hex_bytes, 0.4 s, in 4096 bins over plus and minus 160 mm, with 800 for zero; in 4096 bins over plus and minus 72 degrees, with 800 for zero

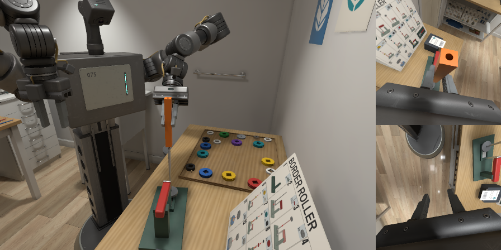R -363 224 527, 0 100 0, 100 0 -7, 45. L -58 248 592, -6 68 -73, -100 0 8, 19. Camera 1377, 0 40 92, 100 -1 0

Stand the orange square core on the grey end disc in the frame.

8008008008008008009807957FD8637F57FF80AFFF
